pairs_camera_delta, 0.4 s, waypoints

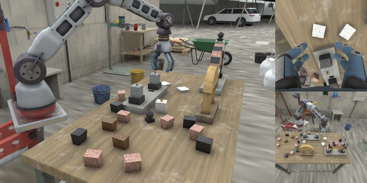R 139 -133 1219, 0 94 35, 75 24 -62, 74, tips 18 -45 146, 18 45 147, -18 45 147, -18 -45 147. Base. Camera 423, 0 -94 -35

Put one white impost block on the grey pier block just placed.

position x=+22 y=+44 z=+60 rotation rx=-0.2 ry=+11.5 rz=+4.5 grip=+1 thumb thumb_x=+0 thumb_y=+0 thumb_z=+0 index index_x=+0 index_y=+0 index_z=+0 middle middle_x=+0 middle_y=+0 middle_z=+0 ring ring_x=+0 ring_y=+0 ring_z=+0 | base forward=+0 left=+0 turn_left=+0.0
